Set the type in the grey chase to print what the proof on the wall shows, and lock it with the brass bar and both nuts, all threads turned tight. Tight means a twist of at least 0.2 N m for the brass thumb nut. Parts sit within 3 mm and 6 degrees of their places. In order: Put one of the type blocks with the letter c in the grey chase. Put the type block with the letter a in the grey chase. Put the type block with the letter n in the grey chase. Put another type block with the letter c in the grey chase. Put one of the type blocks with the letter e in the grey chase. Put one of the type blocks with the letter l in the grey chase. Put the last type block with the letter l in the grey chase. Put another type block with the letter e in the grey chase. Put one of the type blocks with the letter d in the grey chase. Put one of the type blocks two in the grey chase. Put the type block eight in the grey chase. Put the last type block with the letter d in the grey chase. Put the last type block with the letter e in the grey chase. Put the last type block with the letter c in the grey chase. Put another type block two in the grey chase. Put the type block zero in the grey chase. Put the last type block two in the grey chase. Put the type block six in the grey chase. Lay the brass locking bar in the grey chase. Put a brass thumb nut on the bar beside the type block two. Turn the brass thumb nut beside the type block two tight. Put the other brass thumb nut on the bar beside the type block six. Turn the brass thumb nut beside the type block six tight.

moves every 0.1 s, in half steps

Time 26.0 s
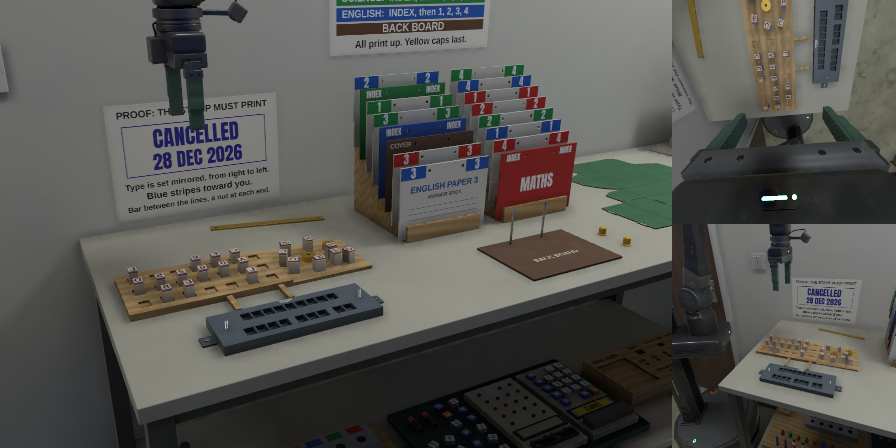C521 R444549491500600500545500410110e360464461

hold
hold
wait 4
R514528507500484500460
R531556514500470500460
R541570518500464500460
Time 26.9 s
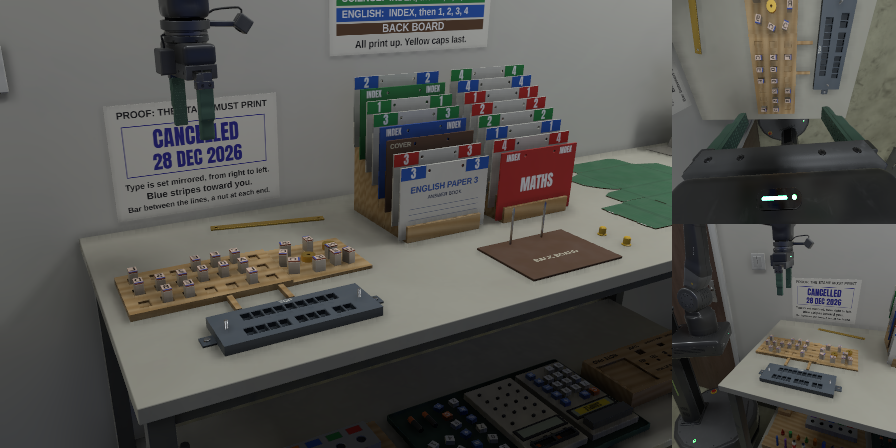C521 R448555493500600500554500416096e365466463

R541566518500464500460
R539566517500464500460
R539568517501464498461
R538566516501462498500
R538566516500462500500
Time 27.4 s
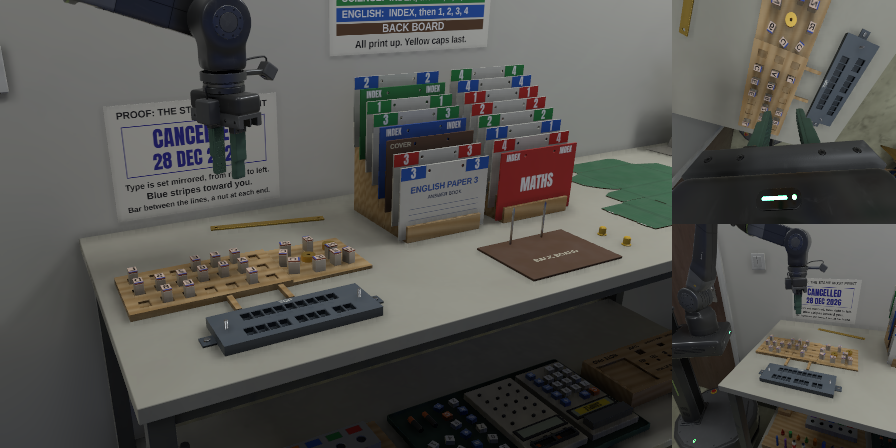C521 R459573498500600500579500439031e380473471

R538566516500464500500
R539568517501464498500
R539566517501464498500
R538566516501464498500
R538568516500464500500
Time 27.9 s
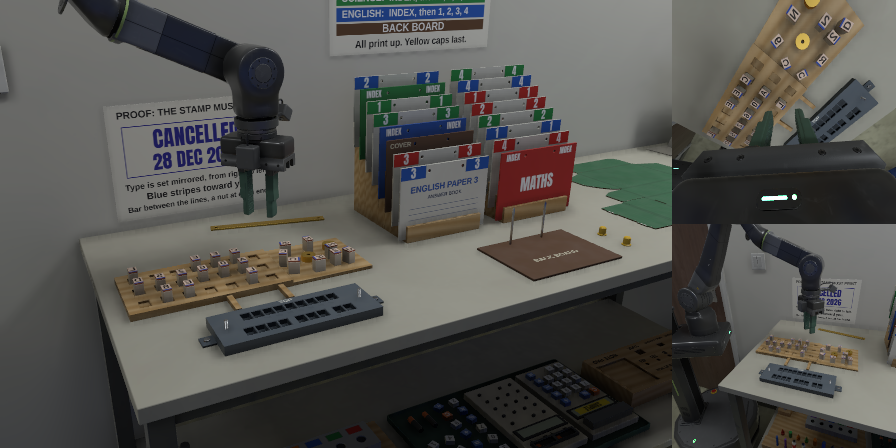C521 R470592502500600500595500470031e395484479

R539568517500464500500
R539566517501464498500
R538562516501464498500
R531548514501468498500
R524530511498474499500
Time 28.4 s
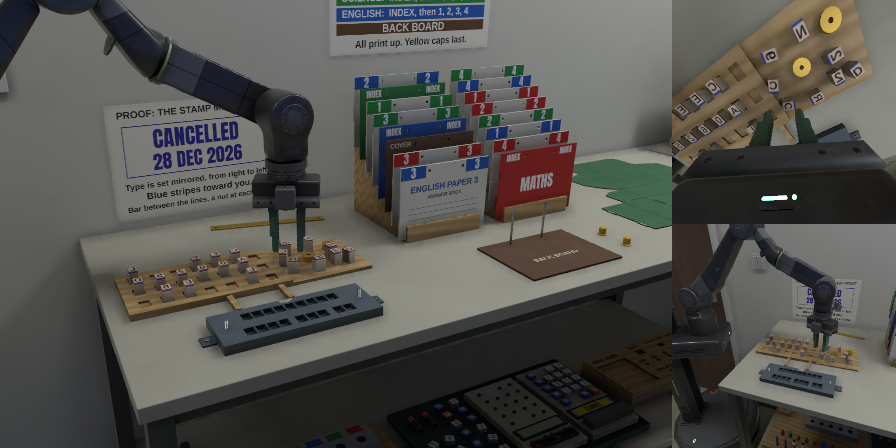C521 R481609507500600500600500502031e407498485

R511510505498484499500
hold
R497498501
R497498501
hold
hold
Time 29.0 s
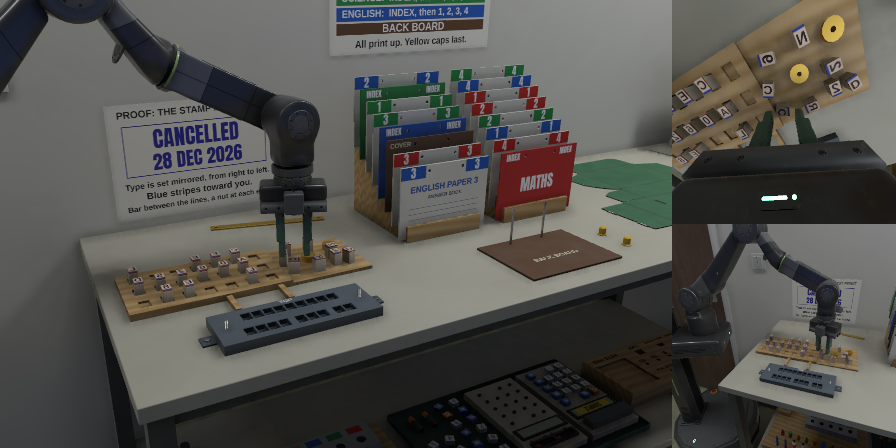C521 R482611508500600499600500509031e409500486

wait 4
R497498498
hold
hold
hold
R497508501
R497520501
R497522501
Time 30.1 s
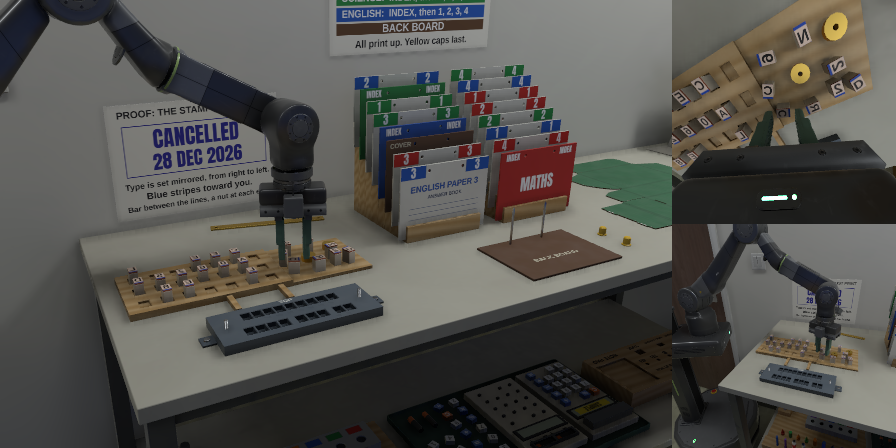C521 R482613508500600499600500509031e409501487

R498514499501500498469
hold
hold
R497498501
R497496501
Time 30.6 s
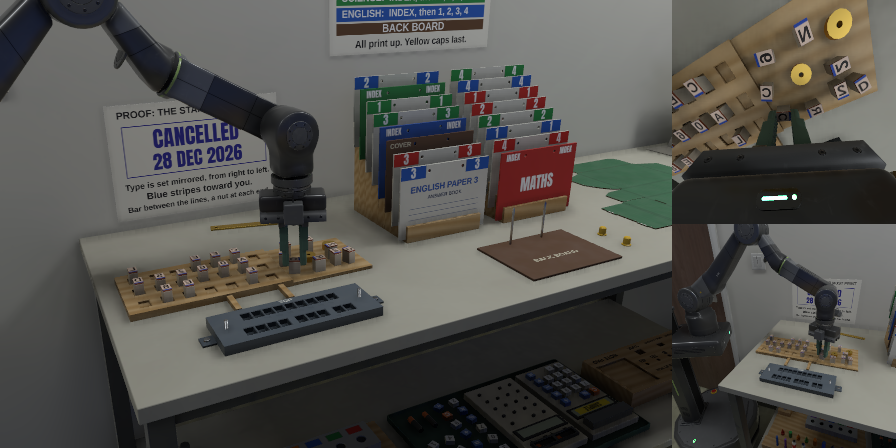C521 R482615508501600500600499509019e410501487

R497482501
R498466499
R502456494
R507456486500504500500
R516468470500524500500
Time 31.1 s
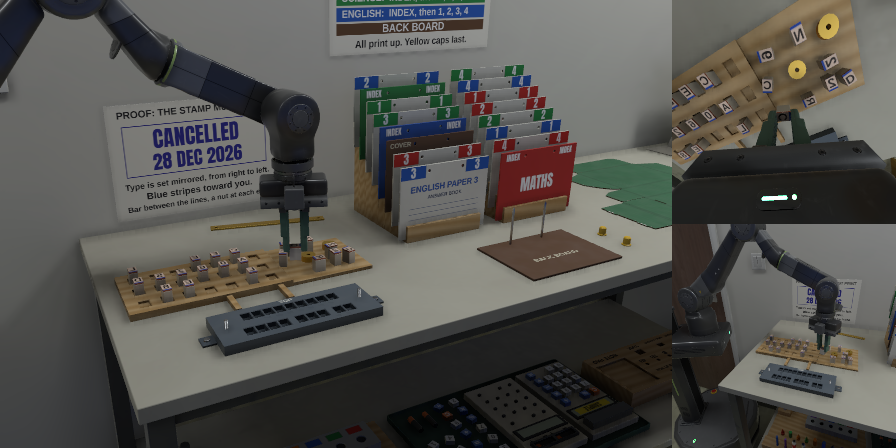C521 R483608507501600500600499509019e408498485

R523480455500548500500
R528490449500564500500
R529494447500572500500
R529498447500576500500
R529500447500576500500
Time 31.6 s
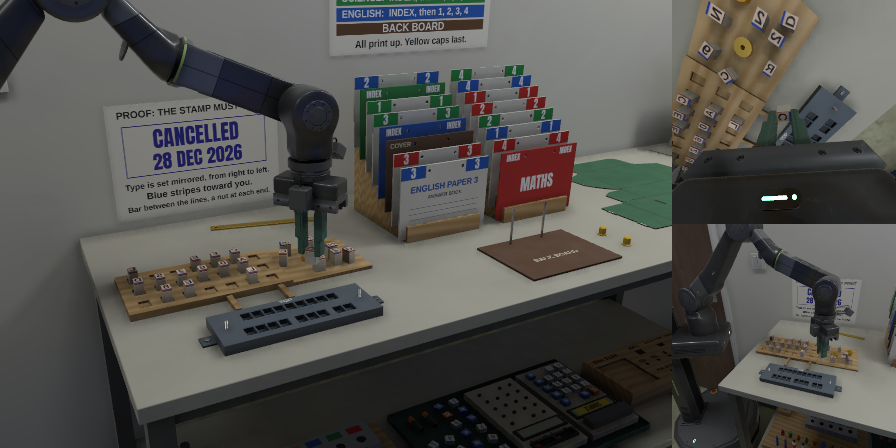C521 R491604493500600500588500452019e412499478

R528504449500576500500
R527508450501572498500
R520512460499558497500
R515514471498540499500
R507508486500520500500
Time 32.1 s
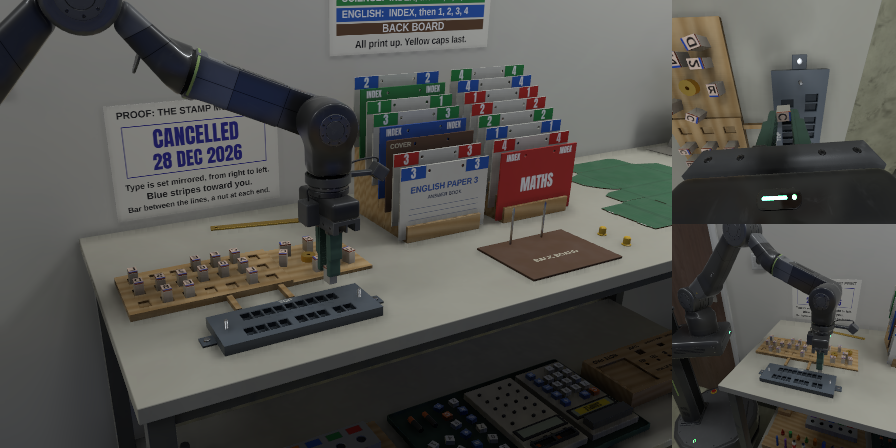C521 R498607482500600500547500412019e417503473

hold
hold
R496498502500500500500
R497498501
hold
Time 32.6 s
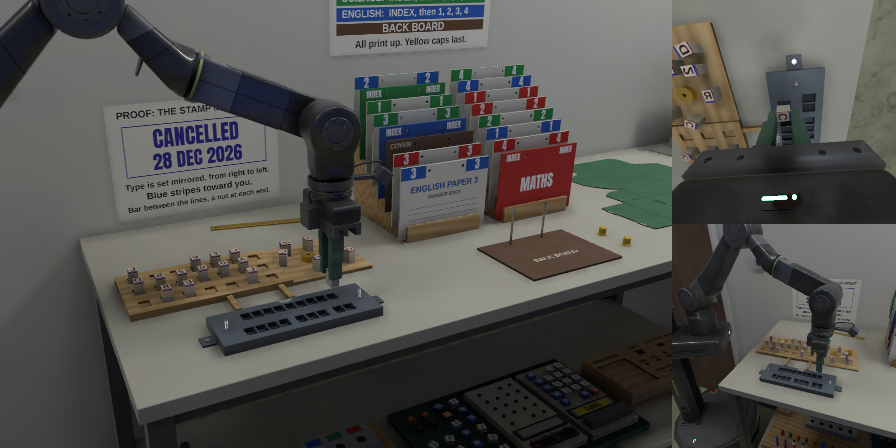C521 R498608481500600500545500411019e418503472

hold
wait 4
R496510499
R495522497
R497526498
R498520499
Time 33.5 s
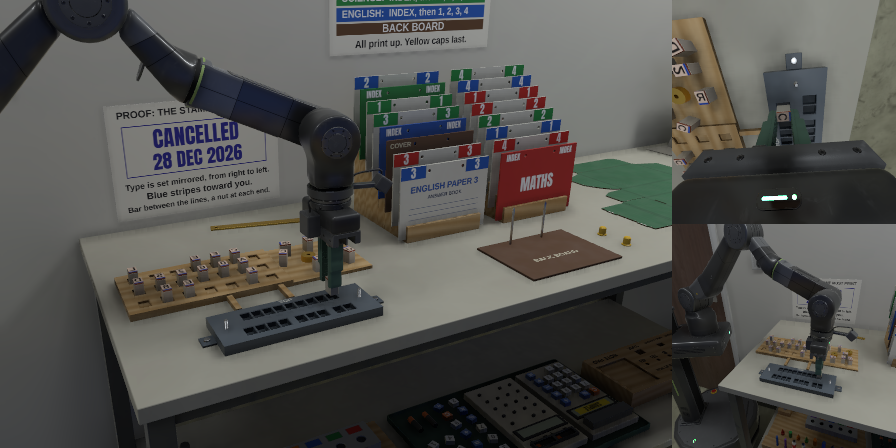C521 R498612481500600500545500411019e419505472

R497516501
R497514501
hold
hold
hold
R497498501500500500512
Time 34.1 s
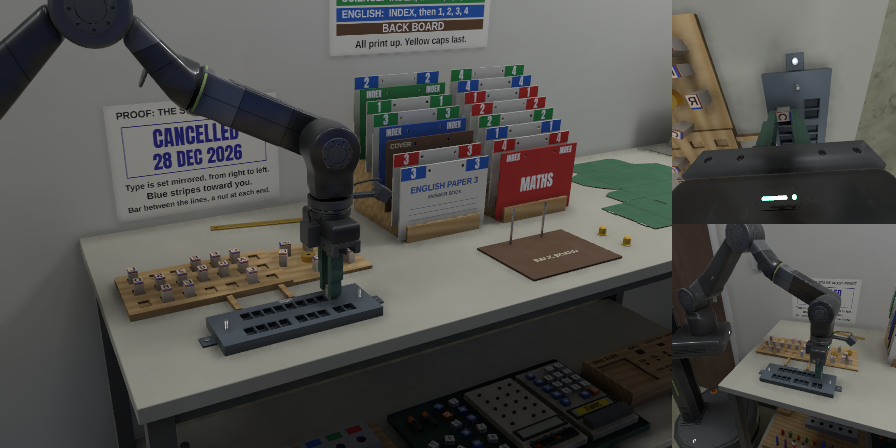C521 R498615481500600500545500411019e420506473

hold
hold
hold
R498490499
R498474499
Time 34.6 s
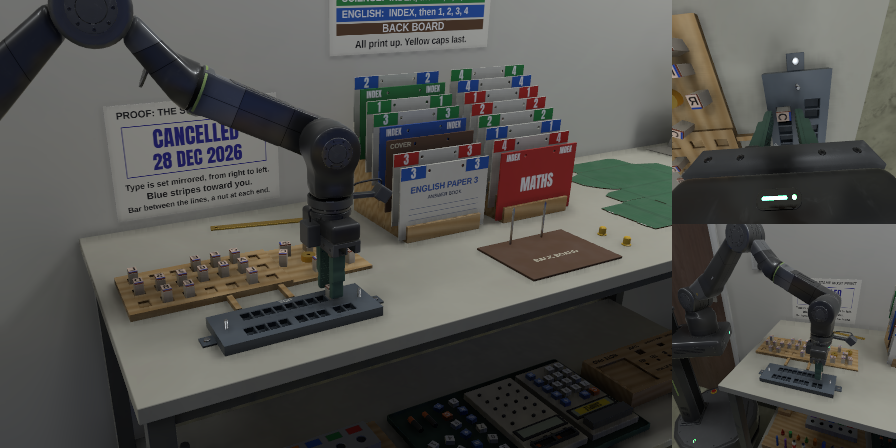C521 R498615481500600500545500411031e420506473

R483464510
R456462528
R436472541
R430484546
R430494546
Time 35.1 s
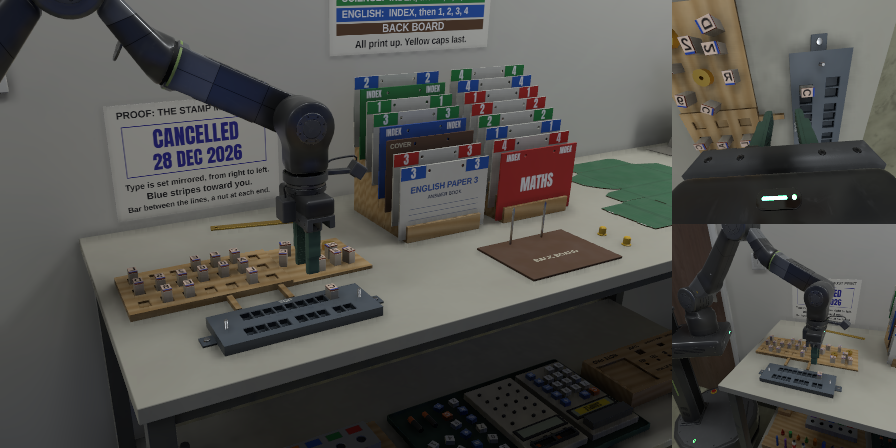C521 R487607488500600500545500411031e411497476

R428498548
R428498548
R428498548
R430500546
R432504546
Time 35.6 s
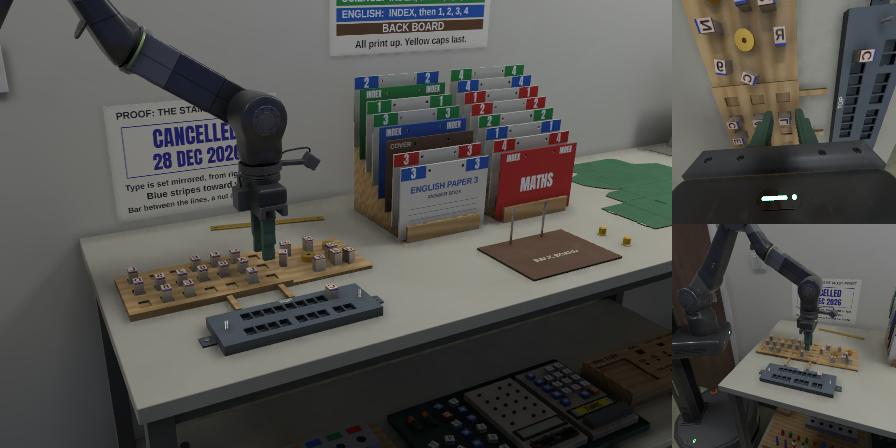C521 R468607501500600500545500411031e400489482

R442510538
R460516526500500500500
R478514514
hold
R496500499
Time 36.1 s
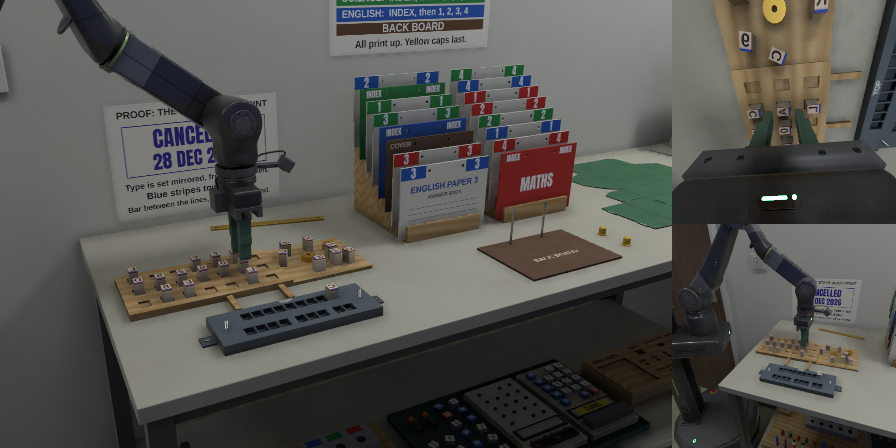C521 R459611507500600500545500411031e396488485

hold
hold
hold
R500510500
R498520499
R498522499
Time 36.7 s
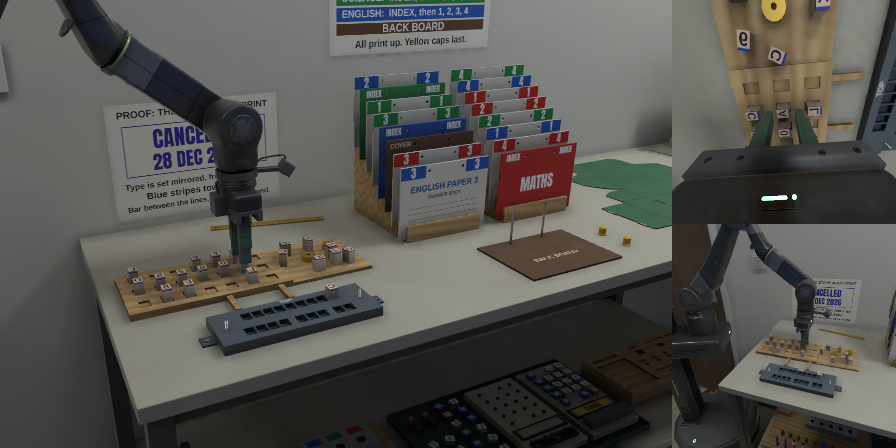C521 R459612507500600500545500411031e397489486

R497514501
R497506501
hold
R498498499500502500469
hold
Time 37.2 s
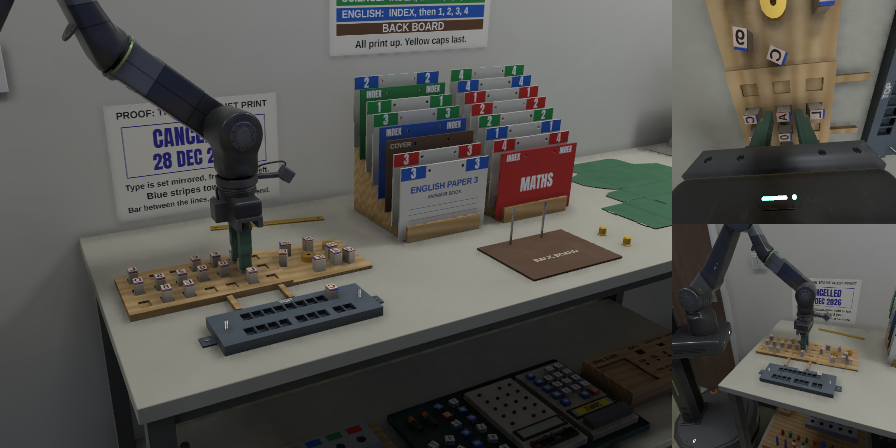C521 R459615507500600500544500410031e398490487

hold
hold
hold
hold
R498496499
R498482499
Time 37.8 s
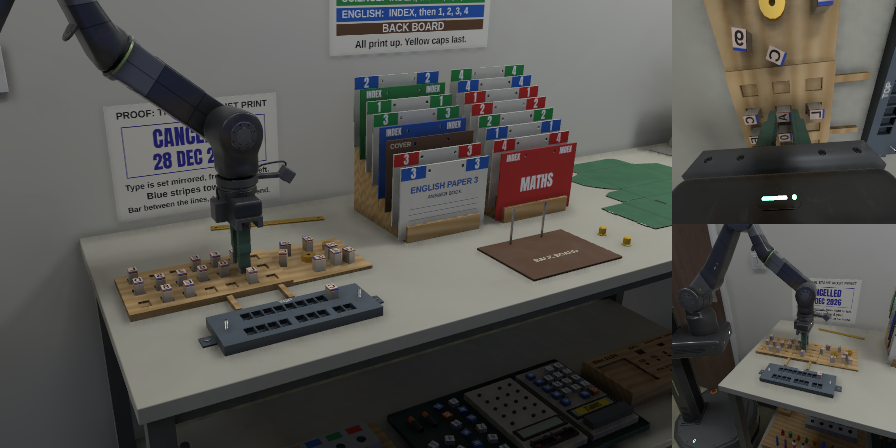C521 R459615507500600500544500410019e398490487

R498466499
R501458496
R511458488
R535466470
R557480452
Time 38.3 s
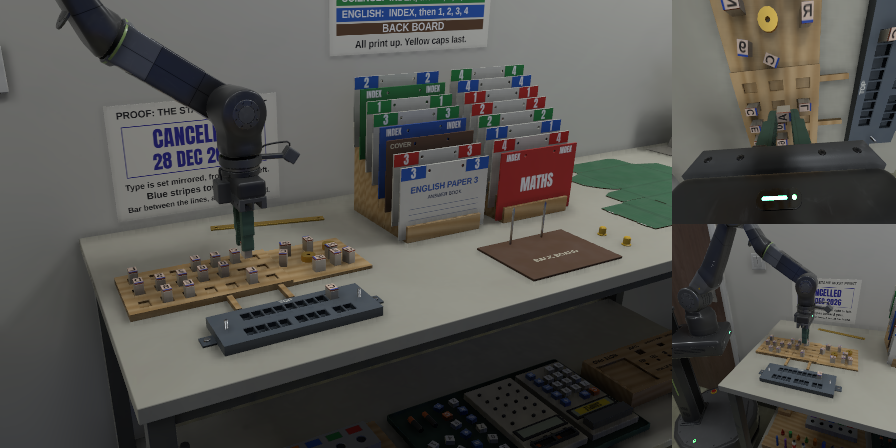C521 R463606504500600500544500410019e396487483

R571492439
R576496435
R577498434
R576500435
R569502441
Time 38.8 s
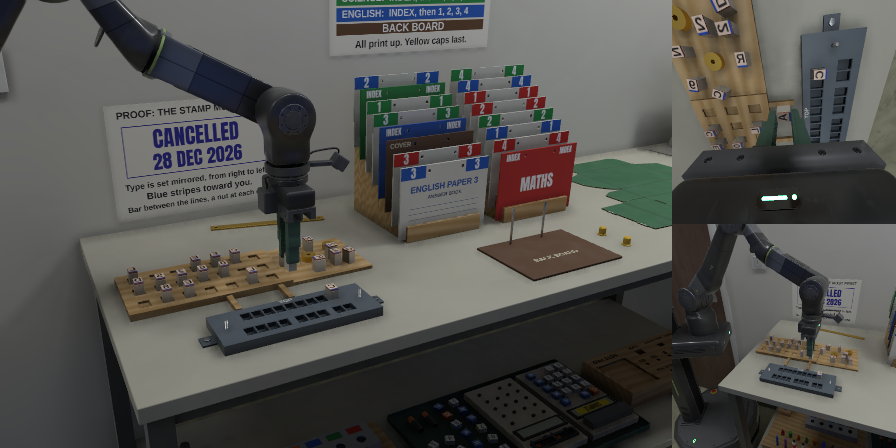C521 R484605488500600500544500410019e408494475

R559506449
R542512463
R525514478
R510508490
hold
